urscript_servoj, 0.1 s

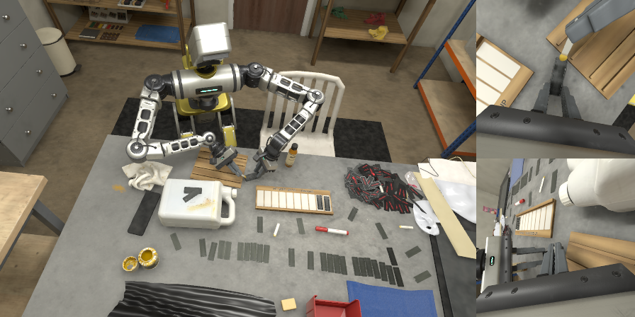R joints 71 25 -95 122 21 -62 120, 415 68 763, 59 54 -60, 7 -78 -62, 1. L joints 77 56 -87 111 -89 68 -32, 412 162 731, 3 -34 -94, -100 -9 1, 23. Torso joints 241. Base. Camera 1090 -157 1848, -56 18 -81, 25 97 4
servoj([1.2464, 0.4419, -1.6530, 2.1277, 0.3667, -1.0803, 2.0929]) # right
rq_move(252) # right
servoj([1.3423, 0.9779, -1.5197, 1.9428, -1.5544, 1.1902, -0.5528]) # left
rq_move(202) # left
set_torso([0.241])
set_base([0.000, 0.000, 0.0000])

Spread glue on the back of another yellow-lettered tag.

servoj([1.2426, 0.3902, -1.6504, 2.0919, 0.3737, -1.1059, 2.0906]) # right
rq_move(254) # right
servoj([1.3407, 0.9773, -1.5203, 1.9413, -1.5547, 1.1880, -0.5543]) # left
rq_move(255) # left
set_base([0.000, 0.000, 0.0002])
